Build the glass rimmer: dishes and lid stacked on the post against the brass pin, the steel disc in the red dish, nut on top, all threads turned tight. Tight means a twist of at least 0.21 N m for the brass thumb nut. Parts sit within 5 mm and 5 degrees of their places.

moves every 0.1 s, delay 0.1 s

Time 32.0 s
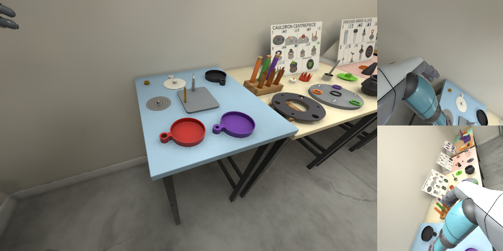C545 R558490331457546578590517540119t521486652i530630654m506630655e657482234 L406506331573546551567469432119t521513652i530370654m506370654e334558225

hold
R500498500 L500498500
R500495499e499492495 L500495499e500496500
R500490499e498484491 L500490499e501491499
R500485498e498478490 L500485499e501487499
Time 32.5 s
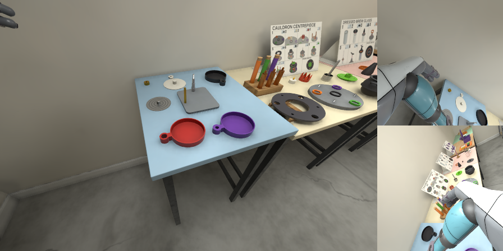C545 R558490332457545578590517540119t521486652i530630654m506630655e657481232 L406505331573546551567469432119t521513652i530370654m506370654e335558225

R501481499e497474490 L500481499e502483500
R500478500e497472490 L500478500e502480501
R500475500500500500500e496471489 L500474500e502479504
R500474499e496472489 L500474500e503480506
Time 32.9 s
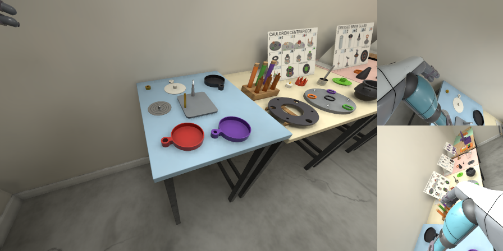C545 R558489334457545578590517540119t521486652i530630654m506630655e655477230 L406504333573546551567469432119t521513652i530370654m506370654e335558229

R500477499e497474492 L500477500e502481503
R500479500e498476494 L500479500501500500500e501481500
R501481500e498477494 L500481500e501482499
R500481500e498477493 L500481500e501482500
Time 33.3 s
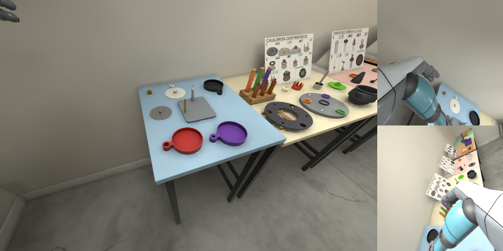C545 R558488335457545578590517540119t521486652i530630654m506630655e654477229 L406503335573546551567470432119t521513652i530370654m506370654e335560232

R500480500501500500500e498477494 L500480500e502482501
R500479499e498476494 L500479500e502480501
R500480499e498475494 L500480500e501480499
R500479500e497474494 L501478499e501479500
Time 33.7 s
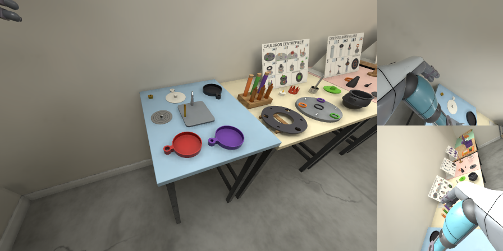C545 R558488337457545578590517540119t521486652i530630654m506630655e652474228 L405503337573545551567470432119t521513652i530370654m506370654e336559234

R500479500e497474494 L501479499e501479500
R500478499e497474493 L500479500e501479499
R501479499e497475493 L500480500e501480499
R501480499e498475494 L500480499e501480498
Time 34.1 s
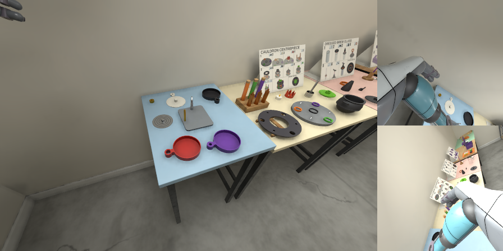C545 R557488339457545578590517540119t521486652i530630654m506630655e651473228 L405503339573545551567470432119t521513652i530370654m506370654e336561236

R500478499e497473493 L500477499e502479499
R500478500e496472493 L500478499e502479498
R500480500e496472493 L499480500e502479497
R500479499e496472492 L499478500501500501500e502479497
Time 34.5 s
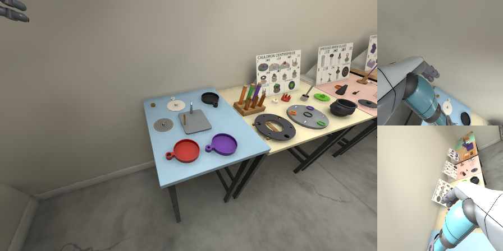C545 R557489343457545578590517540119t521486652i530630654m506630655e649472229 L405504342573545551567470432119t521513652i530370654m506370654e336562239

R500479499e496472492 L500479500e502479496
R500481499e496471492 L501481499e502480496
R500482500e496471492 L501482499e503480495
R500481500e495470492 L500482500e503480495
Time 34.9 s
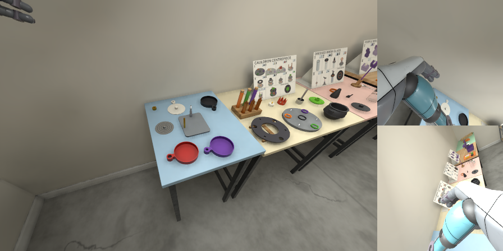C545 R556491347457545578590516540119t521486652i530630654m506630655e647470230 L404506347573545552567471431119t521513652i530370654m506370654e337564242

R500482500e494469492 L499483501e504481495
R500486501e493468493 L499486501499499500500e504482493
R500491502e493470495 L499492502e504484491
R500497503499500500500e494480497 L500498503499500500500e503492495
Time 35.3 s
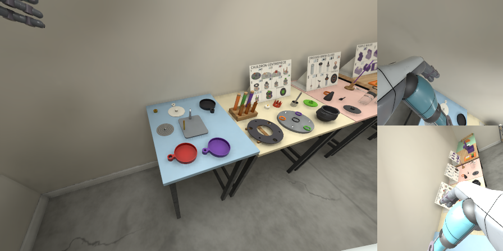C545 R555496356457544578590517540119t521486652i530630654m506630655e642466234 L403511356572546552567470432119t521514652i530370654m506370654e337566247

R500502504e496491500 L500503503e502500500
R499503503 L500504503
hold
hold
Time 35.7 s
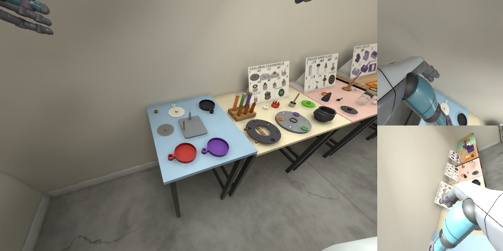C545 R555498358457546578590517540119t521486652i530630654m506630655e641465236 L402514358573546551567470432119t521514652i530370654m506370654e338567248

hold
hold
hold
Ri502500500m501500500
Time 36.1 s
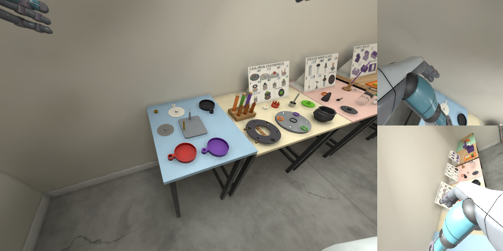C545 R555498358457545578590517540119t521486652i530630654m506630655e641465236 L402513358572546551567470432119t521514652i530370654m506370654e338567249

Ri503500500m502500500
Ri503500500m503500500
hold
hold
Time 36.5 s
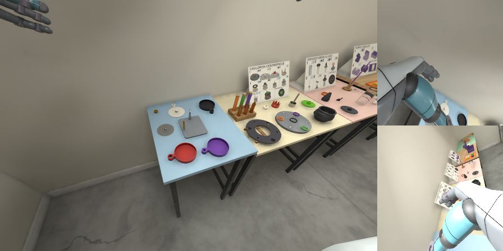C545 R555498358457545578590517540119t521486652i533629654m508630655e641465236 L402513358572546551567470432119t521514652i530370654m506370654e338567248

hold
hold
R502510503497499501500t500501500i500496501m500498500
R503522506494499503500t500505501i500492501m500495500
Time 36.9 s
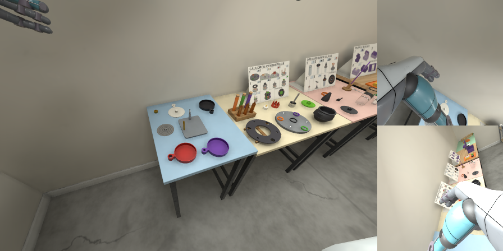C545 R555499359456546577590518540119t521487652i533628654m509630654e642465236 L403513358572546551567470432119t521514652i530370654m506370654e338567248

R505536508492498506500t500508501i500490500m500492500
R507547508489496508500t500510501i500490500m500490500
R508558507487495509500t500510500i500491500m500489500
R508562505486495511500t500510500i500490500m500489500
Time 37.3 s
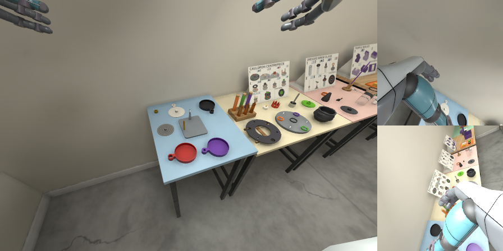C545 R556516361449552568586531541101t522497653i533616655m509620654e646472241 L402513358572546551567470432119t521514652i530370654m506370654e338567248

R506564501485496512500t500510500i500490500m500490500
R504564498485496513500t500510500i500489500m500490500
R502565495486496515500t500511500i500489500m500490500
R500565491486497516500t500511500i500489500m500489500
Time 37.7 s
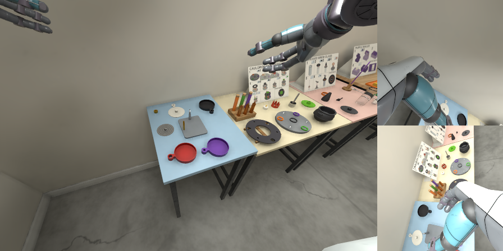C545 R558545361434554553575555537074t522509653i533602655m509606654e656489248 L402513358572546551567470432119t521514652i530370654m506370654e338567248

R498565487486498517500t500511500i500490500m500489500
R497561485486499518500t500510500i500495500m500489500
R497546487489500514500t500508500i500496500m500495500
R497530490493500510500t500502500m500496500
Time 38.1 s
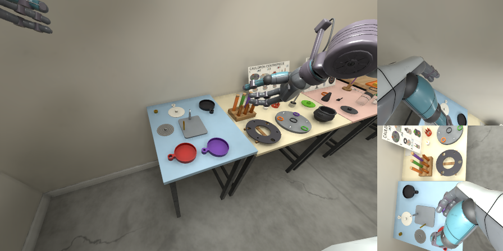C545 R556572355420544541556579524049t522523653i533592655m509592655e666515249 L402513358572546551567470432119t521514652i530370654m506370654e338567248

R497522491495500508500t500503500e507532494
R498523492495501507500i500498500m500498500e506539496
R498522492495501507500t500510498i500494499m500495498e505557495
R497525491494501509500t499500500i501500500m500499500
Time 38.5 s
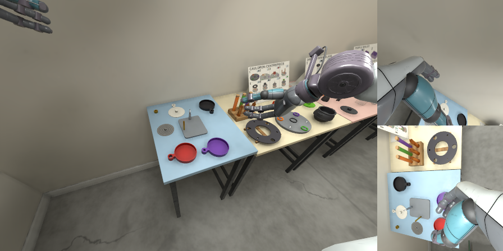C545 R555582352415537538546587518042t522527653i533589655m509589654e670534248 L402513358572546551567470432119t521514652i530370654m506370654e338567248

R497526490494502510500t500498500e498580490
R497528489494503511500m500502501e494574484
R496529487494504512500i500501500e492562479
R494530485493505513500
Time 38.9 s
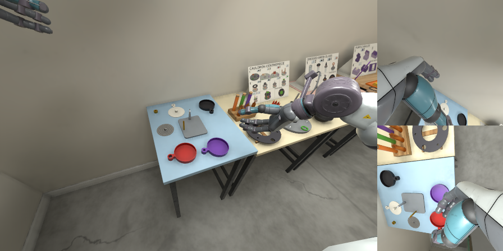C545 R553593347411526538532595508042t521527653i534589655m509589654e669567243 L403513358572546551567470432119t521514652i530370654m506370654e338567248

R494539481491507516500
R494545478490510520500
R495553474488515522500
R497555472487519522500
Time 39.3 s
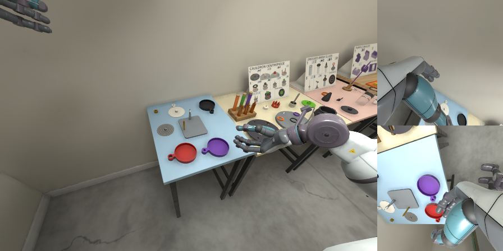C545 R551610338412509547505599491042t522527653i534589655m509589654e662593227 L402513357572546551567470432119t521514652i530370654m506370654e338567248

R499556470486521520500
R501556469485523517500
R503556468484524513500
R505556467483525510500
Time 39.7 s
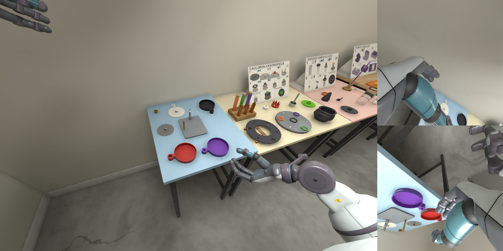C545 R552635327431499573471592474042t522527653i534589655m509589654e646615196 L403513357572546551567470432119t521514652i530370654m506370654e338567248

R506554465482524507500
R505552464481523505500
R503550462480522503500
R502548460479520502500
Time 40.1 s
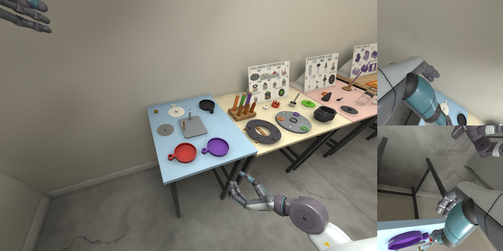C545 R555662310464519591449578464042t522527653i534589655m509589654e621624164 L403513357572546551567470432119t521514652i530370654m506370654e338567248

R498545458477519501500
R495543456475519501500
R489537458473519502500
R482528463472518504500e464515494
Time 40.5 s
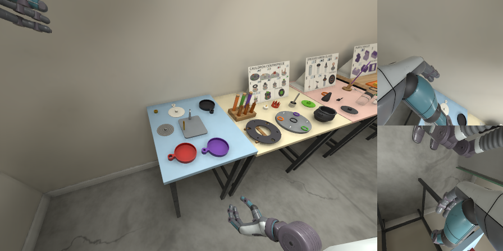C545 R555680293486546588437564456042t522527653i534589655m509589654e605627151 L403513357572546551567470432119t521514652i530370654m506370654e338567248

R475515476472517507500e475522511
R470502491473517511500e474532526
R468486512477517516500e490536544 L501501501
R469471531482516518500e495538557
